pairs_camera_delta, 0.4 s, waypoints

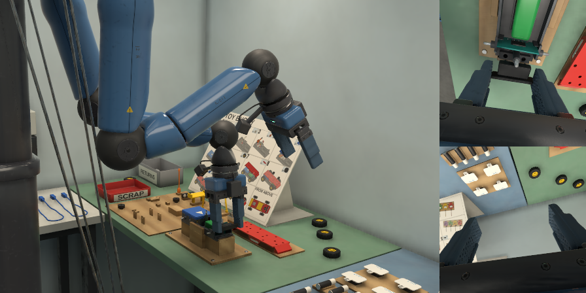R 178 19 1269, 43 80 41, -45 -21 87, 94. L 20 194 1441, 5 99 11, 82 -11 56, 55. Base. Camera 595, 2 -97 -23

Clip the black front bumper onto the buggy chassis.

R: position x=+0 y=-1 z=+0 | L: position x=+0 y=+8 z=+2 grip=-10 | base forward=+0 left=+0 turn_left=+0.0
